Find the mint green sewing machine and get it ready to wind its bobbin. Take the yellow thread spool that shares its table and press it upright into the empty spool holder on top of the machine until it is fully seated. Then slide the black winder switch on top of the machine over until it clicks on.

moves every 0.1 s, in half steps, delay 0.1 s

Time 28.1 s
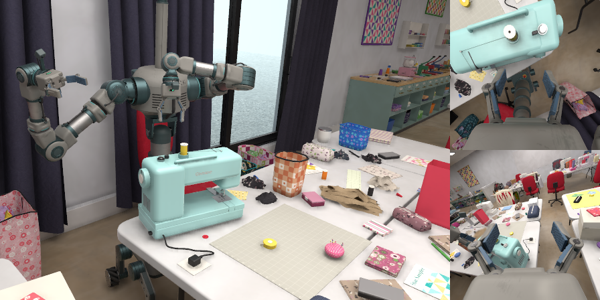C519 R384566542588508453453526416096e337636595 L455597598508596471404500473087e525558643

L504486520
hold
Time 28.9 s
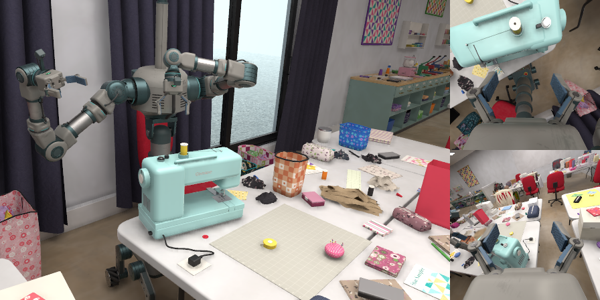C519 R384566542588508453453527416096e337636595 L456596601508596472404500473096e526558644

hold
hold
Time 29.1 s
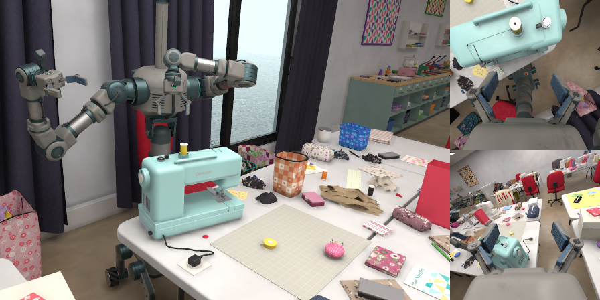C519 R384566542588508453453527416096e337636595 L456596601508596472404500473096e526558644

hold
hold
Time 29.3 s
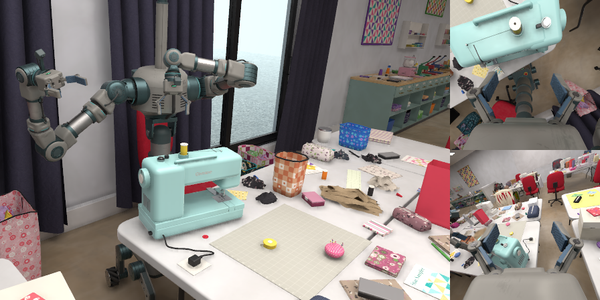C519 R384566542588508453453527416096e337636595 L456596601508596472404500473096e526558644

done
